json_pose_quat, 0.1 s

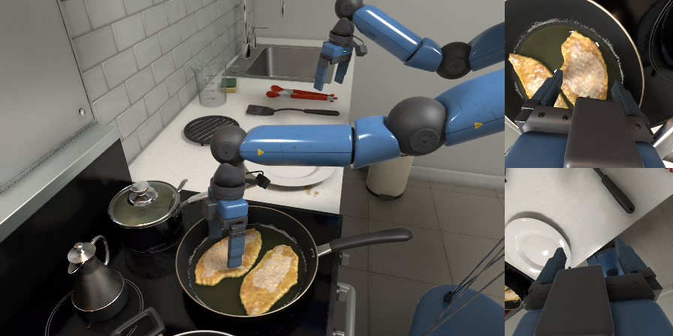R 696 -81 168, 14 3 -99, -25 -96 -6, 94. L 652 544 32, -3 24 -97, 86 -50 -15, 94. Camera 319 929 585, 45 -68 -58, -84 -54 -2
{"right": {"position": [0.696, -0.081, 0.168], "rotation": [0.023, -0.989, 0.130, -0.067], "gripper": 0.094}, "left": {"position": [0.652, 0.544, 0.032], "rotation": [0.110, -0.863, -0.490, -0.046], "gripper": 0.094}}

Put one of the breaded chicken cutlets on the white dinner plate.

{"left": {"position": [0.651, 0.545, 0.028], "rotation": [0.110, -0.864, -0.490, -0.047]}}
